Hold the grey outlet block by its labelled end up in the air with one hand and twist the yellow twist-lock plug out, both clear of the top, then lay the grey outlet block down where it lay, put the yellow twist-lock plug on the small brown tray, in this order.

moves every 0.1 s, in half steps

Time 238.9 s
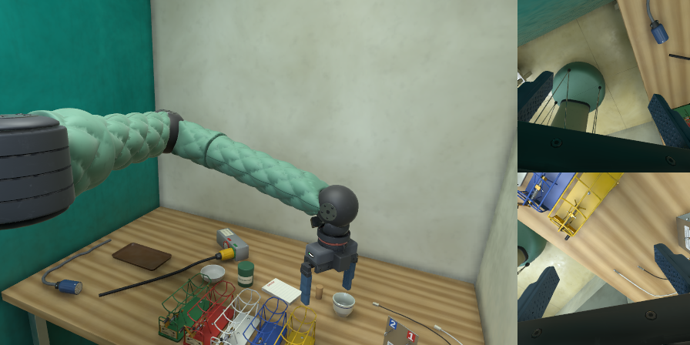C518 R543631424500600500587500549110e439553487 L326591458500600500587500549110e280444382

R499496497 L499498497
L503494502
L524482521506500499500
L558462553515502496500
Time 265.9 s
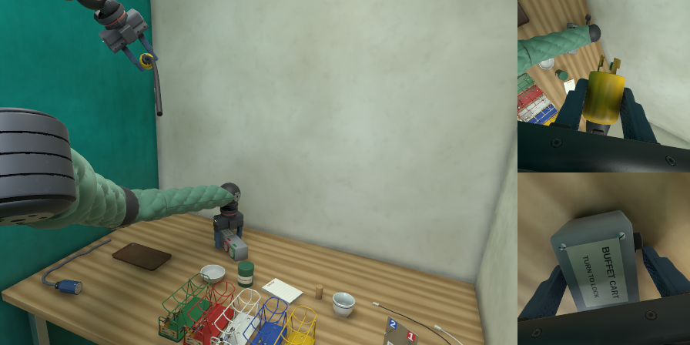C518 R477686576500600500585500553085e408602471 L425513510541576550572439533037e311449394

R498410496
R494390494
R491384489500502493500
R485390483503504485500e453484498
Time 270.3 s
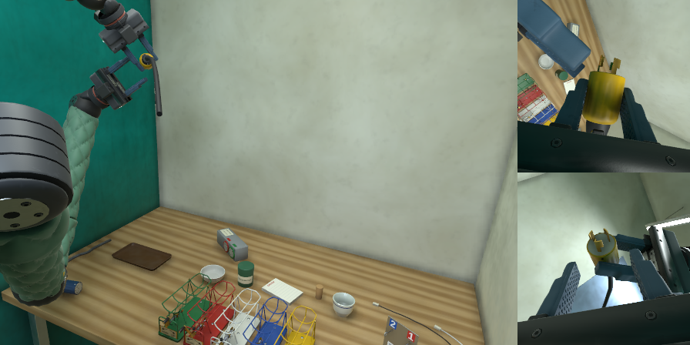C518 R418515512580444480443418500058e376635435 L425513510541576550572439533037e312449395

R546464485
R529472488
R513484492
hold
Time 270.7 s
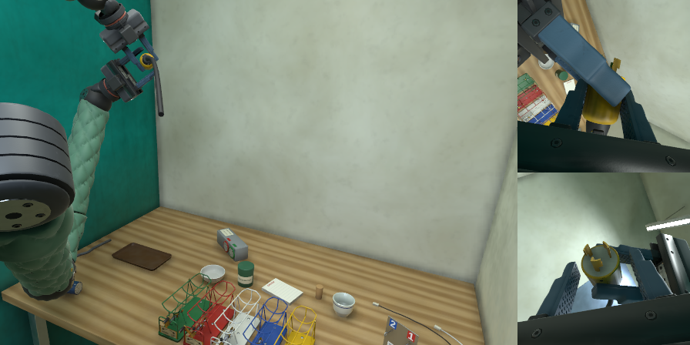C518 R425509510580443479442418500058e378634438 L425513510541576550572439533037e312449395

hold
R498498496500500500460
R501498496502500501460
R501496496502500501460
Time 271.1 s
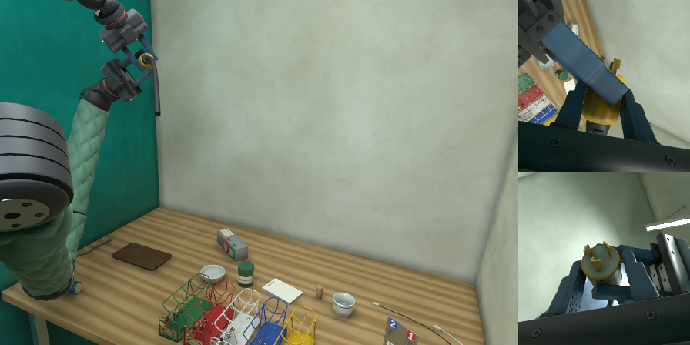C518 R425510510580444479442418500038e378634437 L425513510541576550572439532037e312449395

R499496494500500500462
hold
R498496496
hold
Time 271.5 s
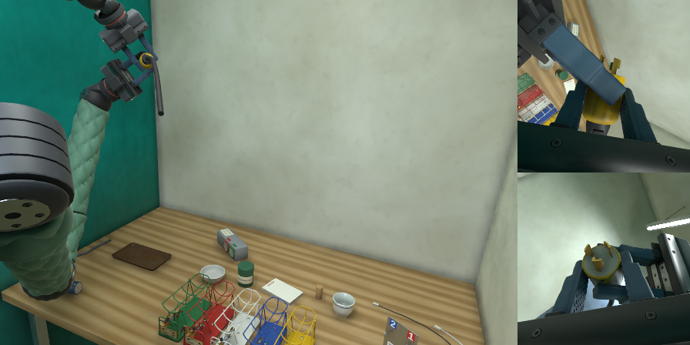C518 R425510510580444479443418500037e378634437 L425513510541576550572439533037e312449395

hold
hold
hold
L499496494500500500523
hold
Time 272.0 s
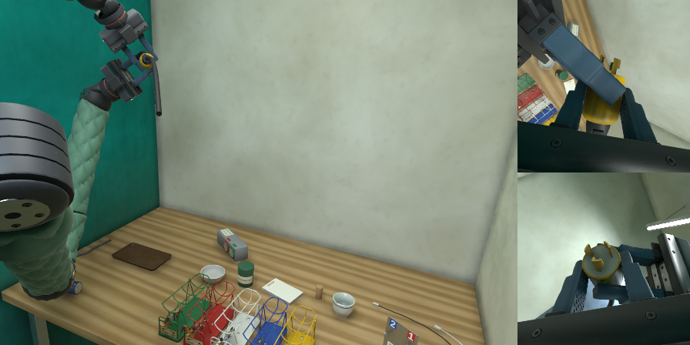C518 R425510510580444479443418500037e378634438 L425513510541576550572439532046e312449395

hold
hold
hold
R507508504
R516526515
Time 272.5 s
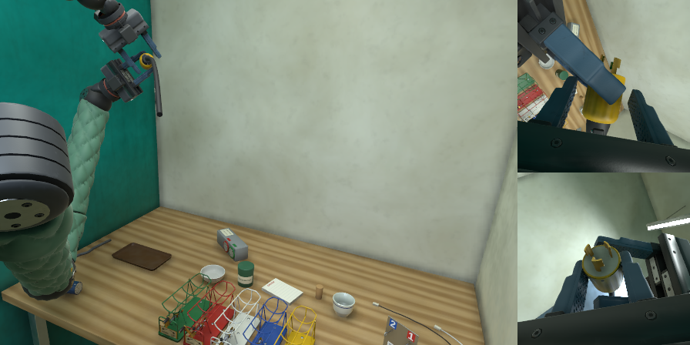C518 R425510511580444479443418500037e379634438 L425513510542576550572439533060e312449395

R524550528499500502500e517510497
R524568535500502507500
R514574529499502519500
R502572518497504529500
